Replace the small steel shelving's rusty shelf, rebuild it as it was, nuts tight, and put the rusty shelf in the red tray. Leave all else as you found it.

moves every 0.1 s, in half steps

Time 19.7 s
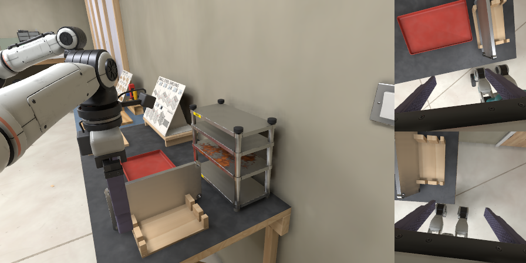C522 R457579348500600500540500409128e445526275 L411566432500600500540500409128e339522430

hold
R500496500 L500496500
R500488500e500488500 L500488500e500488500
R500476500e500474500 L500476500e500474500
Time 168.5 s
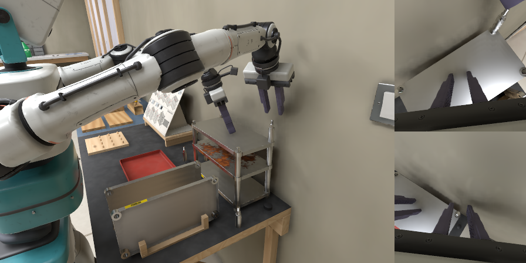C522 R559562436530587540580500440034e490511353 L528586459535594502506500400034e433518477

hold
hold
R504514501
R503526501
R504546501
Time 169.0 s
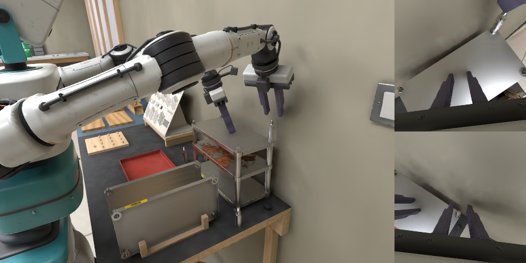C522 R559564435530587540580499440034e491511352 L528586459535594502506500400034e433518477

R505562503
R505568503e508520491
R504566501e506518492
R503556501e505516494
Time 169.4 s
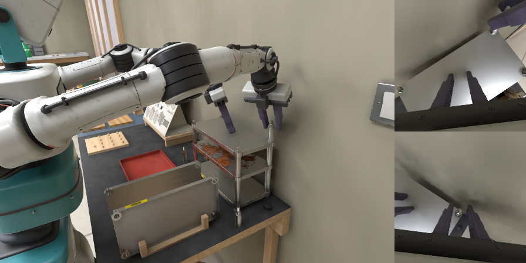C522 R559577435530587540580499440034e492516351 L528586459535594502506500400034e433518477

R504544501
R504526501
hold
hold
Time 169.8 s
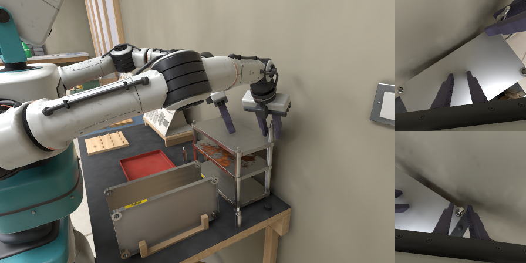C522 R559582435530587540580499440034e493518350 L528586459535594502506500400034e433518477

R504504501501500502466
hold
hold
hold
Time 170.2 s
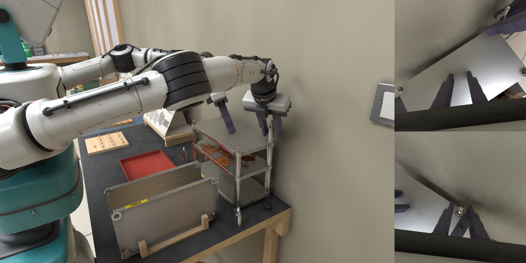C522 R559582435530587540580500440030e493518350 L528586459535594502506500400034e433518477

hold
hold
R504502501
R504492501
R504478501
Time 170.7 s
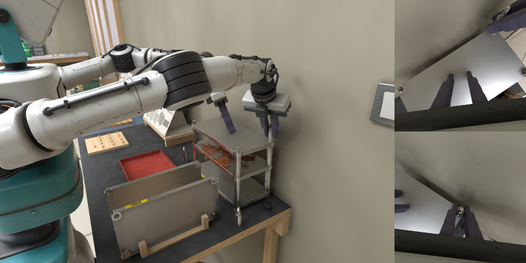C522 R559582436530587540580500440018e493518350 L528586459535594502506500400034e433518477

R504464501
R504470501
R503490503
R503500503500500500500
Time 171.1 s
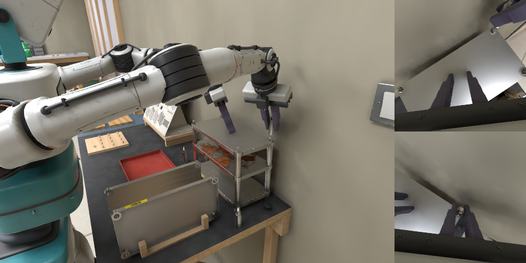C522 R559576435530587540580500440018e492516350 L528586459535594502506500400034e433518477

hold
hold
R504504480 L502516499
R505510456 L500502500
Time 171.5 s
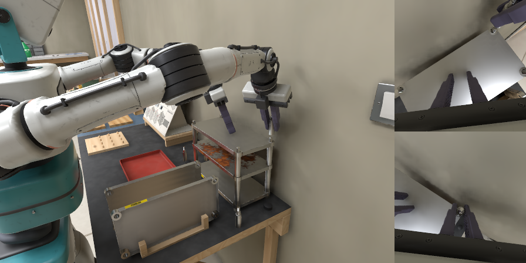C522 R559576434530587540580500440018e493515348 L528586459535594502506500400034e433518476

R499534437e507494429 L499486498
R489564430502500499500e509504420 L499472496501504497503
R482582434e508518424 L495468491505526488500
R476590444e505522442 L491474484511550480504
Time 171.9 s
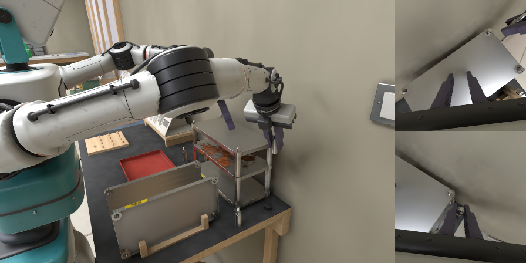C522 R558588419531586541580500440018e494516332 L528581457538593500497502400034e430515479

R472596458e502520460 L484480476516560476500
R468598466501500502500e504532467 L479482465519560473500
R467600475e506548473 L475484460521558473500
R467602483e508556485 L474488458525556471500
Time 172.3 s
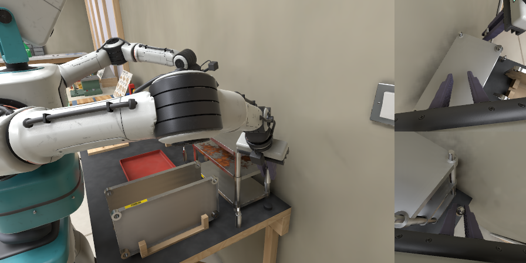C522 R551609412530586541580501440018e495524324 L523577451554584492456521413038e421512491

R470604492 L475492460526554469500
R476602497e505560503 L475494460528552468503
R483590499 L477496459530550468500
R493572498501500497500 L479498460532546467500
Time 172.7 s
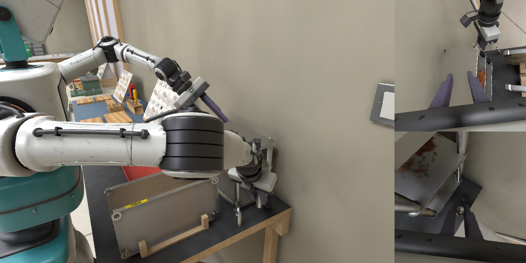C522 R546631411530586541580501440018e496536324 L518575441569571484435551444041e414511498

R497552499 L482502462533542465500
R498538501 L482504464533540465500
R500524500 L485506465534538462500
R500512500500500500516 L490506468534534460500
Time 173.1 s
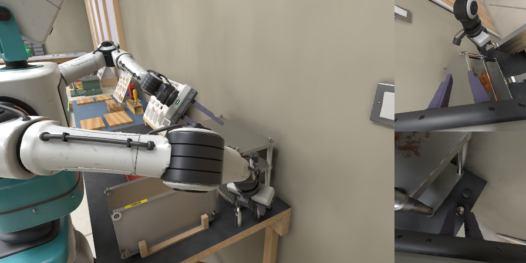C522 R545641411531585542580500440018e496542326 L513576433581555477441579481041e411517502

R500506500 L493510471534530460500
L495514476531526459500
L500518481521518460500
L503522484507510462500
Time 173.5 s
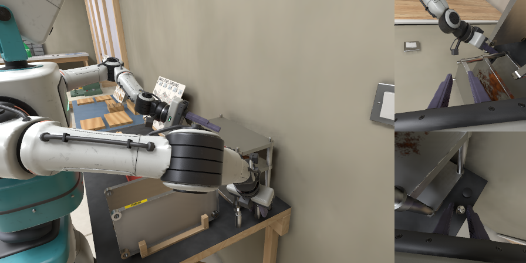C522 R545641411531586542580500440034e496542326 L512579428589534471467594509041e410533505

L504526492494506462500
L504530501487504464500e463634497
Re500494500 L504534511485502467500
L502534514487502473500
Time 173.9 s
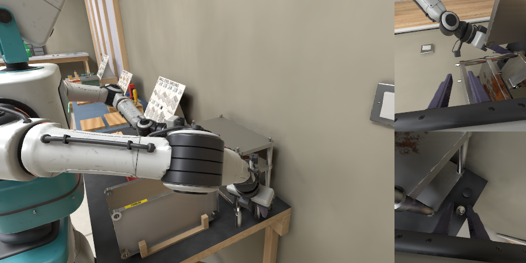C522 R545641411531585542580500440034e496542327 L513586427594508467493600503041e402561505

L500522513493500483500
L497508505
L500500500
hold
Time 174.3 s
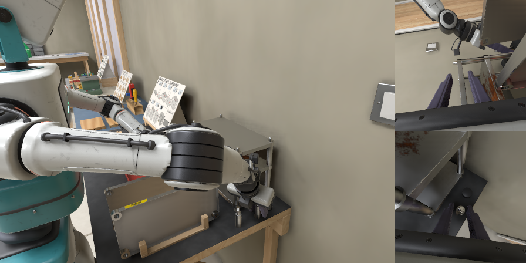C522 R545641411531585542580500440034e496542327 L513589429594500466500600500041e398570503

hold
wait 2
R496496499
hold
hold
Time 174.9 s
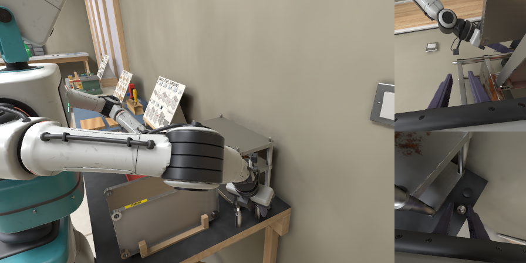C522 R545641411531585542580500440034e496541326 L513589429594500466500600500041e398570503

hold
R500482500
R500460500
R500440500
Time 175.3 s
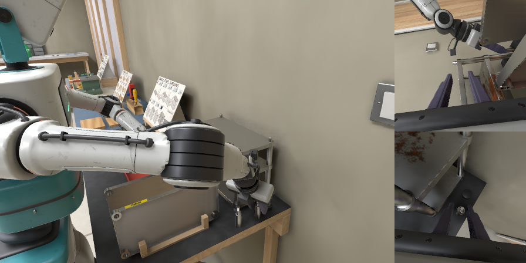C522 R545636411531585542580500440034e496539325 L513589429594500466500600500041e398570503

R498432501
R500438500
R500454500500498500513e497470490
R501470497499486496500e496478489
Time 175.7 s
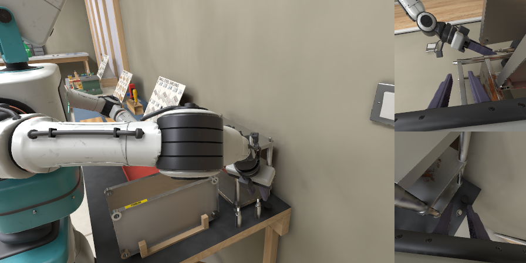C522 R545623410531585542580500440034e496532321 L513589429594500466500600500041e398570503

R501476497495474491529e497496482
R505472490495468489500e494494475
R506466486496466489540
R509454482498468488529
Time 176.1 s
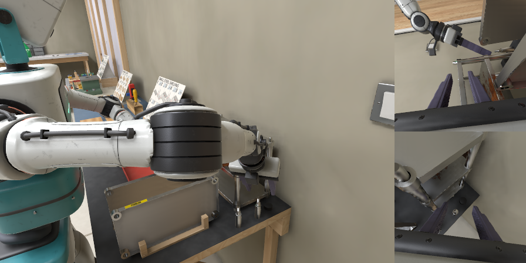C522 R545617408528584546591492460074e495530316 L513589429594500466500600500041e398570503

R508444479498468488528
R506432477496466489500
R500424481497466490520
R496418487499468490500e490480474
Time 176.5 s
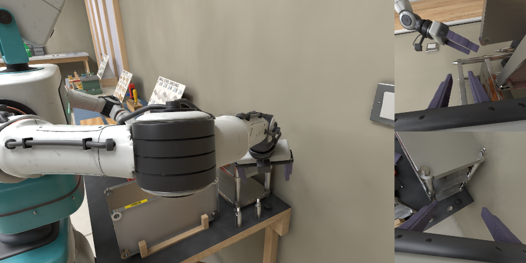C522 R546602404523583551597483485121e492528308 L513588429594500466500600500041e398570503

R491416492498468488507e489474478
R484416497498466488500e491478484
R480416502497466490500e493480492
R478418505497468490500e495478497
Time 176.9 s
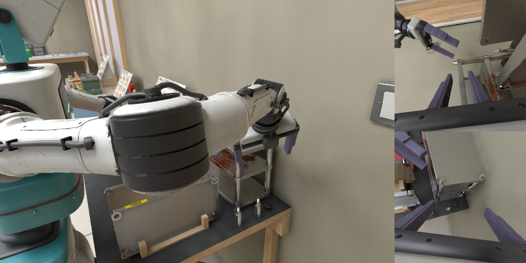C522 R543583403516582555596474510128e490523304 L513589429594500466500600500041e398570503

R475420508498468488500e496478501
R475422508498468488500e497478505
R477424507497468490500e499478509
R480432504497470490500e499480511
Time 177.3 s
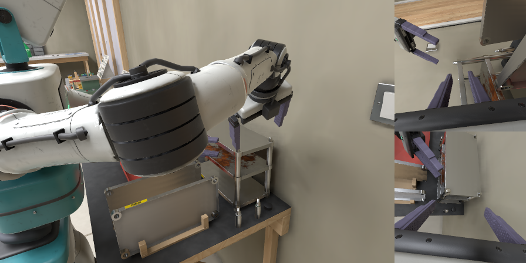C522 R538565404510582556588467533128e489518305 L513588429594500467500600500041e398570503

R485444498498476492500e498484507
R493466498499486496500
hold
hold
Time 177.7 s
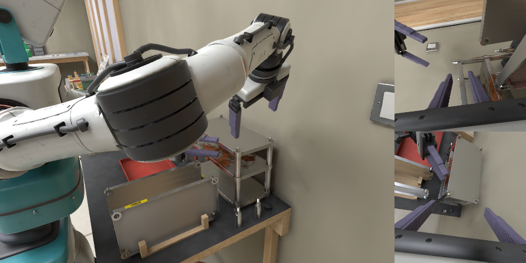C522 R536557404506582556582464544128e489516306 L513588429594500466500600500041e398570503

hold
L512498519501492497500
L526496542503482495500
L534496554502474493500
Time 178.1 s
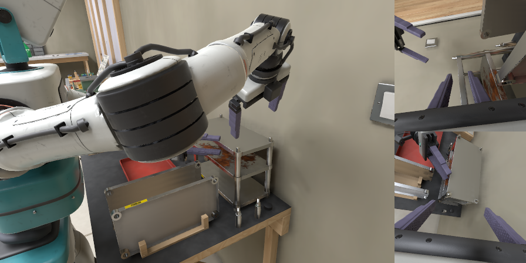C522 R536558404506582556582464544128e489516306 L516588433596499473502600501041e399571503

L537494560501472491500
L539494563504470492500
L537494564504470492500e521508481
L532496557502472493500e523508480
